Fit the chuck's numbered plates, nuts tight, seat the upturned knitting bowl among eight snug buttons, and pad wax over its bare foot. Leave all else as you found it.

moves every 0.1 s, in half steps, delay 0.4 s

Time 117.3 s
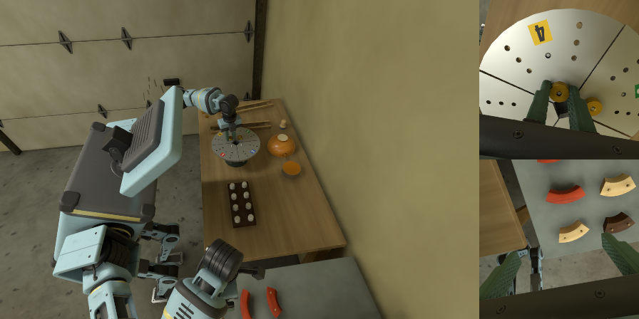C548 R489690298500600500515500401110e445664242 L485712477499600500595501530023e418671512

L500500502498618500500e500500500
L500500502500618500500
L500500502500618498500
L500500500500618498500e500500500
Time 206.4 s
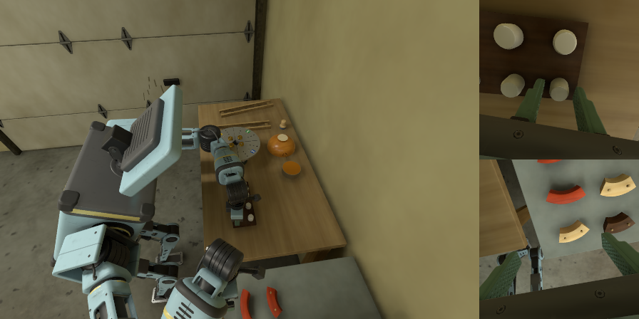C548 R490690298500600500515500401110e445664242 L495737374500600500502500400039e465681446

L500500500500500500500
hold
hold
hold
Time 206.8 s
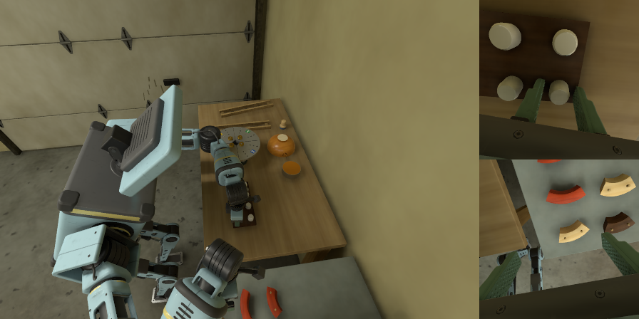C548 R489690298500600500515500401110e445664242 L494738374500600500502500400034e464681446

L500474502
L499448506
L498432528e498458528
L494428554
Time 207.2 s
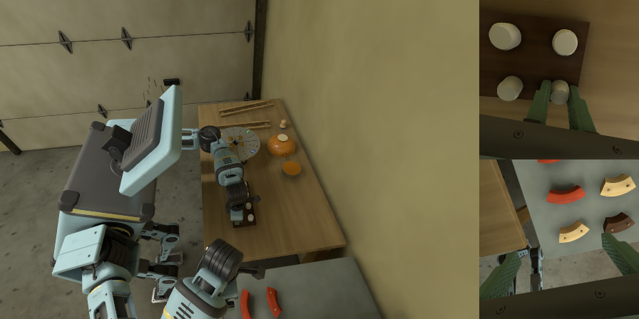C548 R489690298500600500515500401110e445664242 L494738374500600500502500400023e464681446

L490436575
L490446590
L491452596
L489452597e467478584
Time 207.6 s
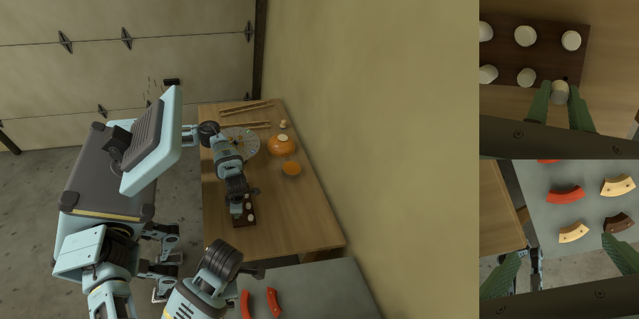C548 R489691298500600500515500401110e445664242 L494727378501600500502500400023e464676449

L489452597e464476577
L489452597e460478573
L489456597e457482570
L489462597e453484568
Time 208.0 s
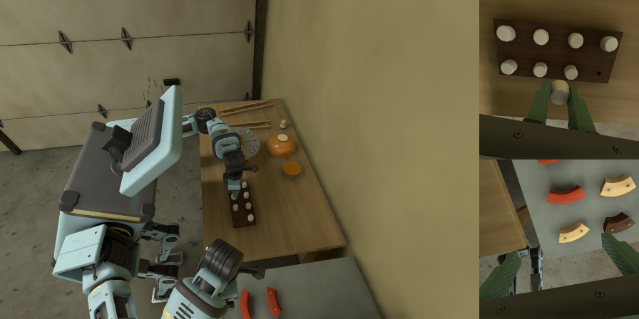C548 R490690298500600500515500401110e445664242 L492715398500600500502500400023e460671465

L488470601
L488480603
L488496603
L489512595
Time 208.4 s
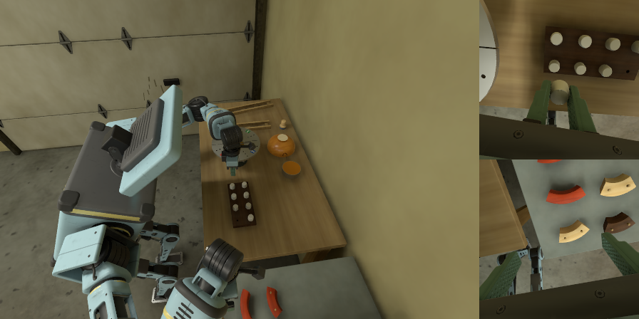C548 R490690298500600500515500401110e445664242 L490705419500600500502500400023e451666482

L494528566
L496536536e477510521
L498526512e488506510
L500508502
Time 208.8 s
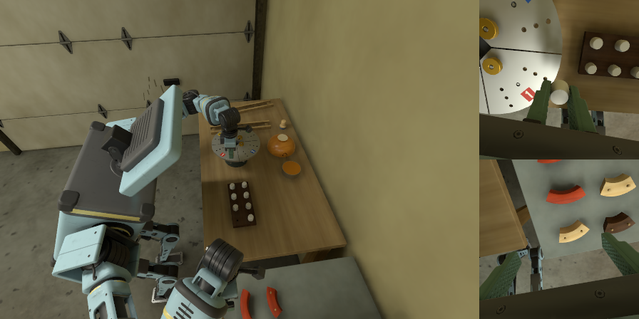C548 R489690298500600500515500401110e445664242 L487702441500600500502500400023e439666497

hold
hold
hold
L500504500
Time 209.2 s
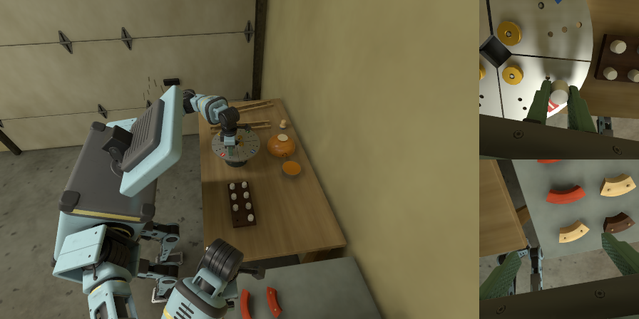C548 R489690298500600500515500401110e445664242 L487708448500600500501500400023e433669502

L500510502
L500512502
L500512500
L500512500
L500512500
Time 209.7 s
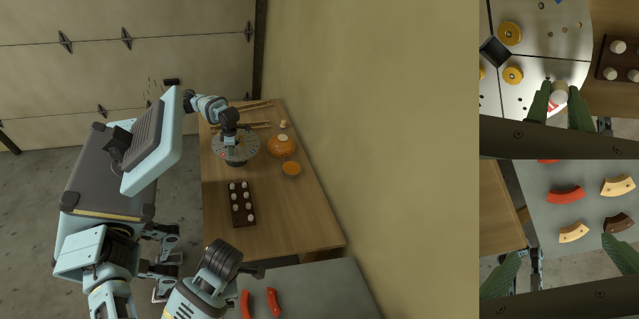C548 R489690298500600500515500401110e445664242 L487708448500600500502500400023e433669502

L500514500
L500516500
L500518500
L500520500
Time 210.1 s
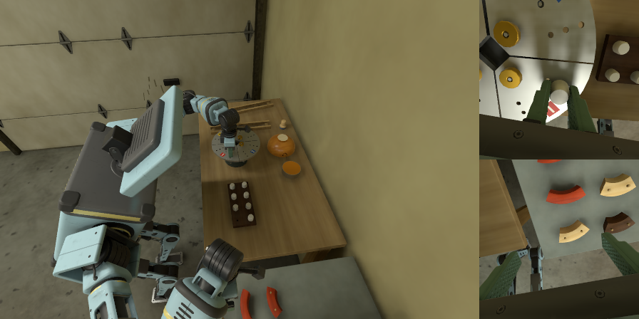C548 R489690298500600500515500401110e445664242 L487711449500600500502500400023e433671503

L500520500
hold
hold
L500510500
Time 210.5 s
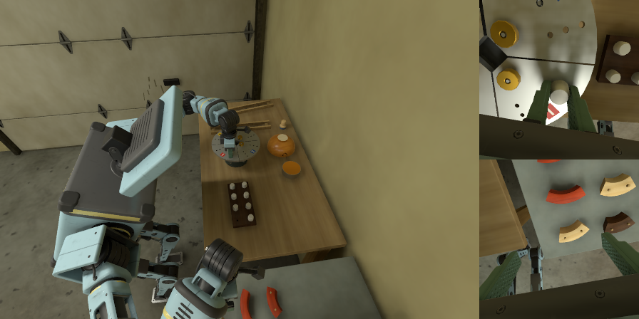C548 R489690298500600500515500401110e445664242 L487712448500600500502500400023e433671503

L500500500
L500498500
hold
hold
L500498500500500500515
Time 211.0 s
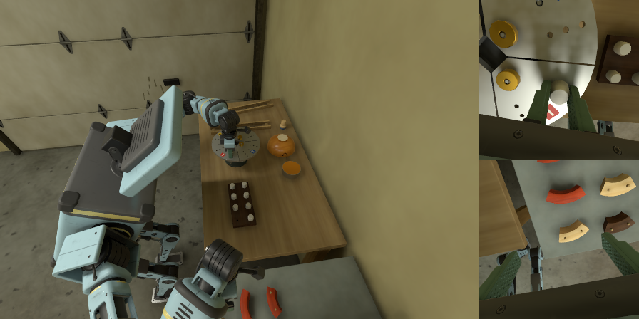C548 R489690298500600500515500401110e445664242 L487712448500600500502500400023e433671503

hold
hold
hold
hold
hold
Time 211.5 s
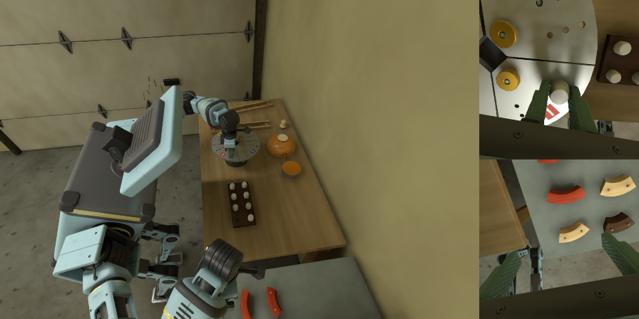C548 R490690298500600500515500401110e445664242 L487712448500600500502500400033e433671503

L500478498
L504456490
L514456462500496500500e528474474
L523472431500492500503e547474455
L528488411500492500500
L531500404500490500500
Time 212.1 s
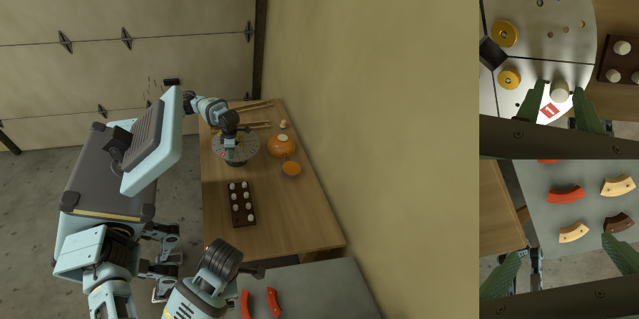C548 R490690299500600500515500401110e445664242 L487710448500600500502500400038e433671502

L531510402500490500500
L531518402500490500500e554496423
L531528406500490500500
L530534408498490500500
